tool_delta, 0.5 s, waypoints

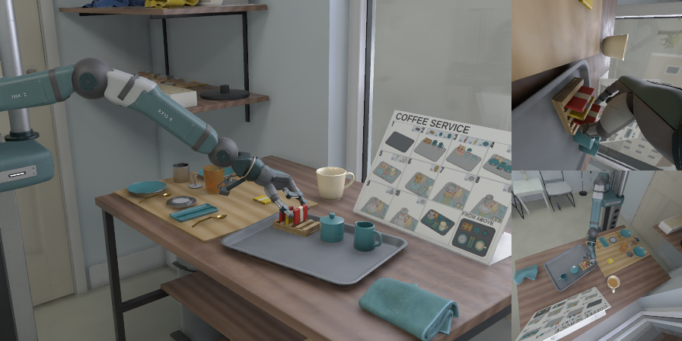R 92 530 1393, 56 66 -50, 66 2 75, 32, tips 17 15 125, 15 78 125, 7 46 63. Base. Camera 586, -1 29 96, 100 2 0

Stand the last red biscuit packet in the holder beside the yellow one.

R511500510500500500485t500506499i501495500m500500500 B500500500
